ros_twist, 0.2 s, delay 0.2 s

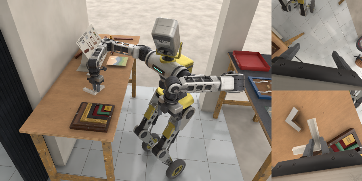R 432 -263 83, -1 0 -100, -40 92 0, 23. L 343 353 247, 0 0 -100, 0 100 0, 110. Base. Camera 877 843 970, -46 -65 -61, -82 57 1

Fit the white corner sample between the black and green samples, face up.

right_twist: {linear: {x: 0.112, y: 0.224, z: -0.001}, angular: {x: 0.01, y: -0.01, z: -1.59}}
right_gripper: {position: 0.017}
left_twist: {linear: {x: 0.000, y: 0.000, z: 0.000}, angular: {x: 0.00, y: 0.00, z: 0.00}}
left_gripper: {position: 0.110}
cmd_vel: {linear: {x: 0.000, y: 0.000}, angular: {z: 0.00}}
